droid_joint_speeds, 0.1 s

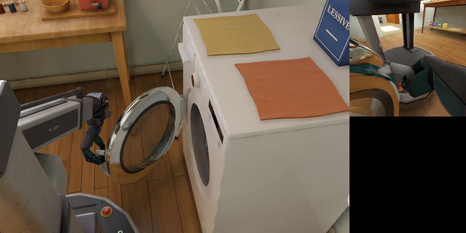R joints 25 59 68 -9 -110 -136, 299 -188 457, -51 -37 -78, -58 82 0, 0, tips 18 44 121, 22 54 120, 4 61 122, -13 57 117, -24 49 105. Torso joints 384. Camera -432 -366 1414, 69 -11 -72, -17 -99 -2

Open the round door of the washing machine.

[-0.26, 0.16, 0.114, 0.48, -0.09, 0.37, 1.00, 0.000, 0.000, 0.000, 0.000, 0.000, 0.000, 0.000, 0.000, 0.000, 0.000, 0.000, 0.000, 0.000, 0.000, 0.000, 0.000]
